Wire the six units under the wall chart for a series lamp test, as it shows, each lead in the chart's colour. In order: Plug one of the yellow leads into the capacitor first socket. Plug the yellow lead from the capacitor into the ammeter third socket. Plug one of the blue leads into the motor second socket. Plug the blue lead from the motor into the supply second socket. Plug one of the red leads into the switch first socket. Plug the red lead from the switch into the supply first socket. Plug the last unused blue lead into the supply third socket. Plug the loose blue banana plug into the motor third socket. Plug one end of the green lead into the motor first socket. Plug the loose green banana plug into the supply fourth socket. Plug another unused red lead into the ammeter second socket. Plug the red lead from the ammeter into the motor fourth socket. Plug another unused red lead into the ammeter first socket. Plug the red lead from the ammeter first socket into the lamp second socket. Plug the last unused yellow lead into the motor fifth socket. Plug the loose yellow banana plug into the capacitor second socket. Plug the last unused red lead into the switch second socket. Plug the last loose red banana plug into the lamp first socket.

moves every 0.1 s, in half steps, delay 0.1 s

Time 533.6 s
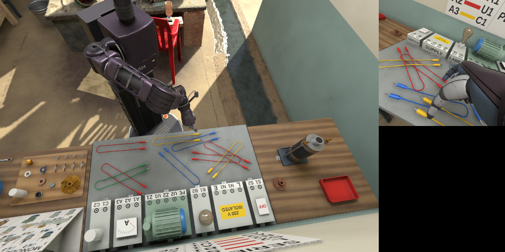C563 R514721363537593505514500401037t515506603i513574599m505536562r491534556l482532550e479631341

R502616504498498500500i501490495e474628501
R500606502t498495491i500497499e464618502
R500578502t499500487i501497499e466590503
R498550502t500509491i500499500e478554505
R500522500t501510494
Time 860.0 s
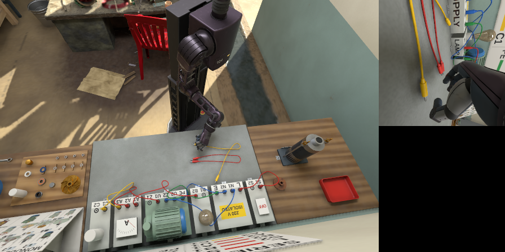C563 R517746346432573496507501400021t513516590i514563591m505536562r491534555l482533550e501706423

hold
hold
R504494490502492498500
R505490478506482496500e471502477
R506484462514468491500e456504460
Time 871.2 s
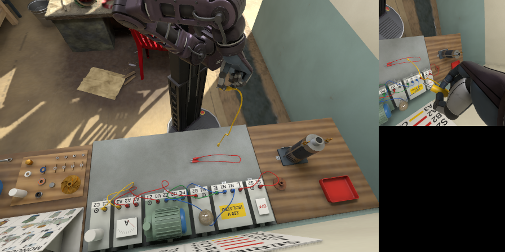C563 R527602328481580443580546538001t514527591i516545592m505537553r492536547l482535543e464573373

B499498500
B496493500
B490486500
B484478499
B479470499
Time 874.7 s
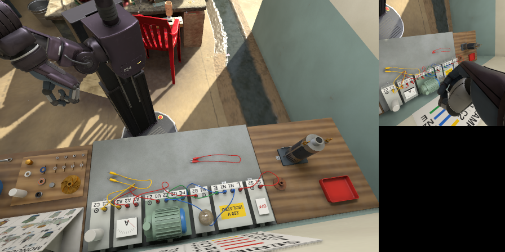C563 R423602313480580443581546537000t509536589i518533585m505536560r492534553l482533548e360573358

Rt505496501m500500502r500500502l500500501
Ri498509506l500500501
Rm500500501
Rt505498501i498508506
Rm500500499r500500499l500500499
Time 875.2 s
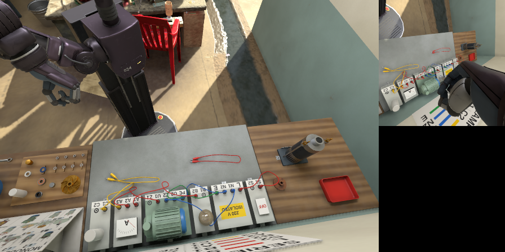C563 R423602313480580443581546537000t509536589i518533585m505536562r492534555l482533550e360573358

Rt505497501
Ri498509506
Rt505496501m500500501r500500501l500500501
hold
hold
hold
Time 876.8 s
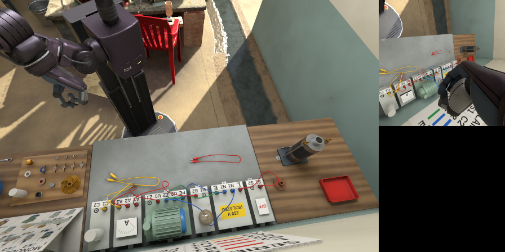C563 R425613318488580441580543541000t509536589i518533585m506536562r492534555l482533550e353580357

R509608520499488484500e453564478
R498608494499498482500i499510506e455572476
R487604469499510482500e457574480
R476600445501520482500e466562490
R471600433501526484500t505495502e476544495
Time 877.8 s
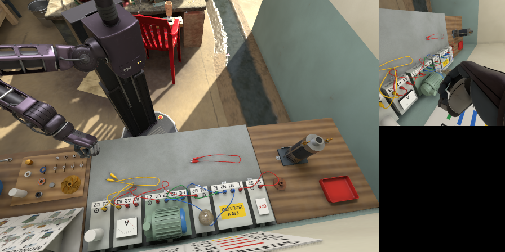C563 R415665297501578438595518524000t509535590i518535585m506536562r492534555l482533550e340603350

R463608430467492485500
R463610432465490486500
R463610432467490485500
R465610431471494485500
R465614433475498487500
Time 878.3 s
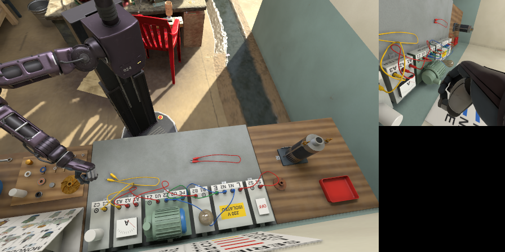C563 R407692279518558421595509528000t509535590i518535586m506536562r492534555l482533550e340618342

R467614433479504489500
R469610433481506489500
R473604437481508489500
R478594445481508489500
R484568459486508493500
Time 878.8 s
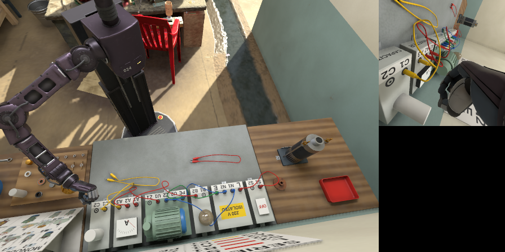C563 R401720263523542412597502526000t509535590i518535586m506536562r492534555l482533550e350642330

R489544472490506496500
R491520486
hold
hold
R498498500500502500500
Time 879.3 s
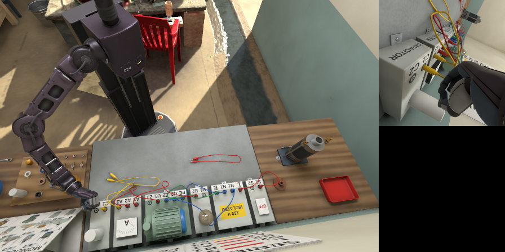C563 R399728258522536409597500523000t509535590i518535586m506536562r492534555l482533550e358655328

R500498500
hold
hold
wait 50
R500494508504494498500t505497501
R499488520510488498500t504492503i498514507
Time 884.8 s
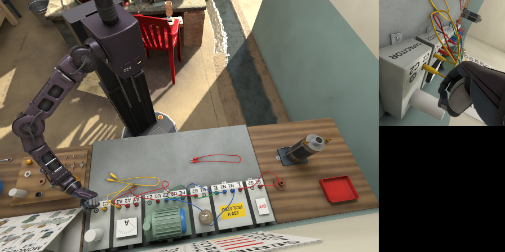C563 R399728258521536409597500523000t509535590i518535586m506536562r492534555l482533550e358655328

R500484538520476497500t503485503i498523507
R502484554530466497500t503483500i498526505
R507488568538458500500t502487499i498516500
R511498578544454504500t502494498i498507499
R518512583547454512500
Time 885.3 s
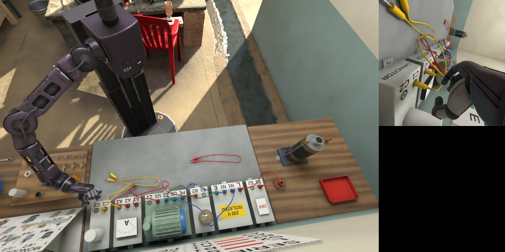C563 R400726268541552425590492543017t512519591i515560592m506536562r492534555l482533550e355649328

R522524585547456520500
R526536579545458530500
R527546573542462538500
R529552563538466544500
R528552555532470551500
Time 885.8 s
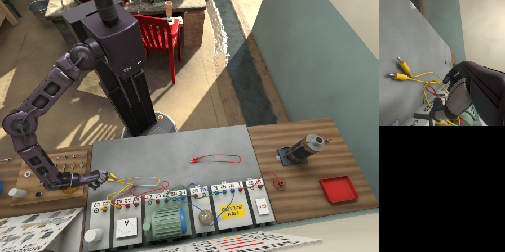C563 R405735292544586474570486570020t514517590i514562591m506536562r492534555l482533550e360649324

R524548539524476551500
R519544527516480547500
R513532515510488536500
R506518510505492524500
R502508506501496512500
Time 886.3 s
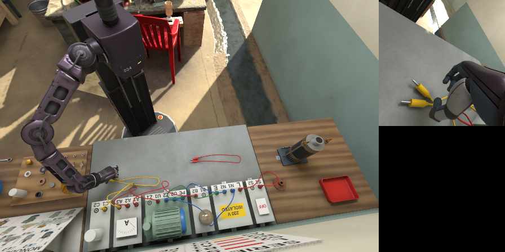C563 R409746300513599494560497580020t514517590i514562591m506536562r492534555l482533550e371652319

hold
hold
hold
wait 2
R502496502
hold
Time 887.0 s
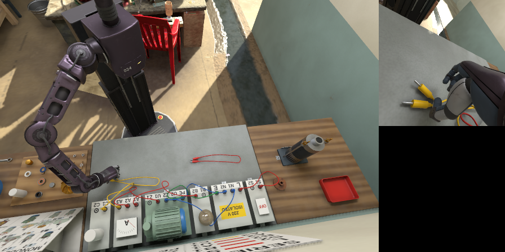C563 R409747300508600494559500581020t514517590i514562591m506536562r492534555l482533550e373652318

hold
hold
R490504508500498502500t501511500i502489500
R481508515502496502500t500507499i501493498m500500499r500500499l500500499
R473512521502494500500t500503500i500497500m500501500r499500500l501500500
R471514521500494500500t500505500i500496500
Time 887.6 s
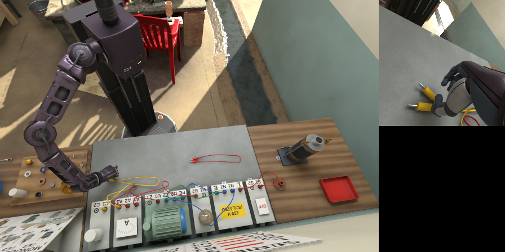C563 R405749303507600496557500582010t514523590i515555590m506536562r492534555l482533550e372653319

R473516519t500505498i501490497m500500499r500500499l500500499
R481516515500496502500t500499500i500496500m500500501r500500501l500500501
R488516511t500501501i500499501
R498516504500498500500t500501501r500500501l500500501
R500514502
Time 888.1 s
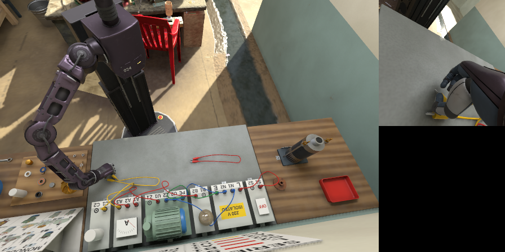C563 R401753306507600496554500584005t514526591i515551592m506537563r491534556l482533551e371655320

R502512502t501506497i501493497m500500499r500500499l500500499
Rt502515492i503484491m500500497r500500497l501500498
Rt500500501i500501500m499500500r500499500l501500500
Rm500500501r500500501
Rt499496502i498507503l500500501
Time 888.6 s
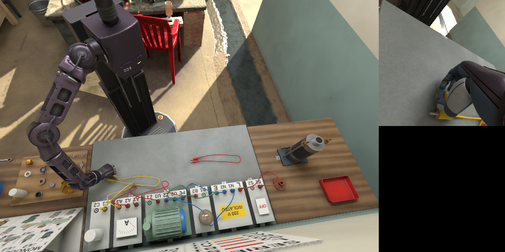C563 R401755306507600496554500584000t515531590i516548590m505537562r492533555l482533550e372657320

Rt500497501
Rt500505500i500496501
hold
Ri501494500
Rt500504500i501494499
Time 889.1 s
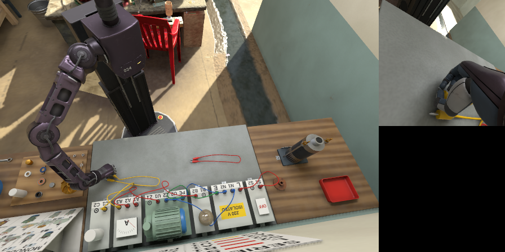C563 R401755306507600496554500584000t514533591i515547592m506537563r492534556l482533550e372657320

Rt500499500i500498499
Rt501509494i502490493m500500498r500500499l500500499
Rt503519485i504482485m500500497r500500497l500500498
Rt505525478i506478479l501500498
R502500510500502502500t505523481m500500497l501500498
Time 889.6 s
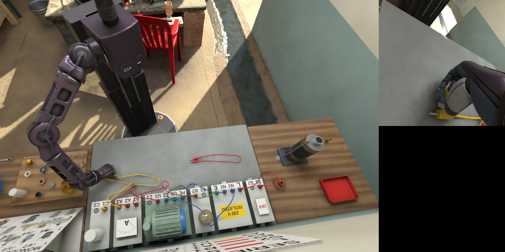C563 R401755306507600496554500584000t514534589i516544591m506537560r492534553l482533549e372657320

R503500526502506504500t506524480i506478479m500500497r500500498l501501498
R504500542506512506500t506523481i506478480r500500498
R506500554508516508500t505521484i505480484m500500497r500500498l500500498
R509500562508516508500t505518486i504482486r500500498l500500498
R509500564506518508500t504516489i503485489m500500497r500500498
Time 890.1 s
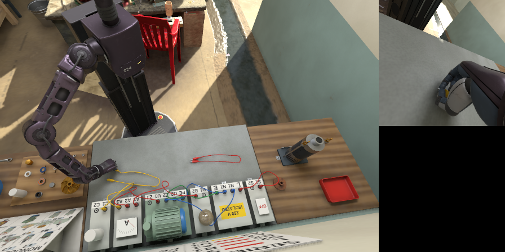C563 R402755316501600500563499578000t513535590i516544591m506537556r492534551l482533546e368654321

R509502564508518510500t504513491i503487491m500500499r500501498
R507502564508518510500t503510494i502490494r500501499l500501499
R507500564508516508500t503507496i501493496m500500502r500501500l500501500
R507500564508518508500
R509502558508516508500t503509495i502492495r500500502l500500501
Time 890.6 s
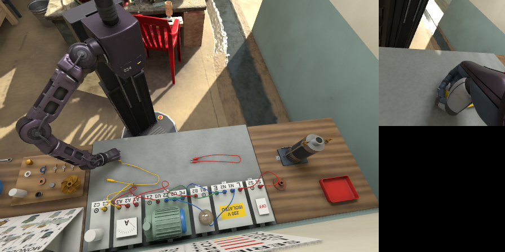C563 R403756333494600507574499567000t514534590i516545592m506537556r492535549l482534545e365653322

R506502548506514508500m500500501
R505500534504510506500t502510494
R503500518i502491494
Rt502511493i502490493
Rt502512493r500500499
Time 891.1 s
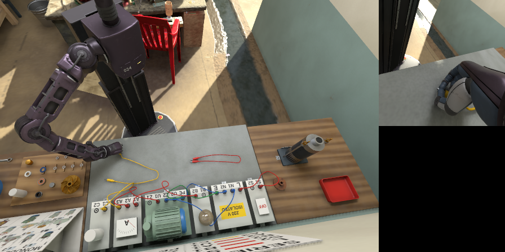C563 R404756340491599511579500561000t515534590i516545592m506537557r492534551l482534546e365653322

Ri502489493
Rt502513492i502488492
Rt502510494i502491494
Rt501504498i501497498
Rt500499500i500501500
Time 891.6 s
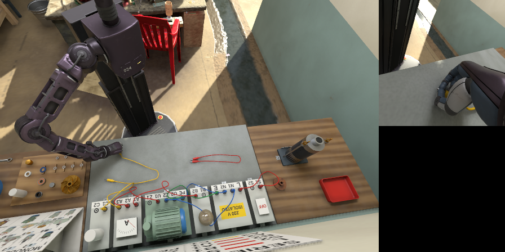C563 R404756340491599511579500561000t515534590i516545592m506537557r492534550l482534546e365653322

Rt500496500i500503500
Rt500494500i500505500
Rt499481500i498519500m500500502r500500502l500500501
Rt499484500i498516500m500500504r500499503
Rt499489500l500500502
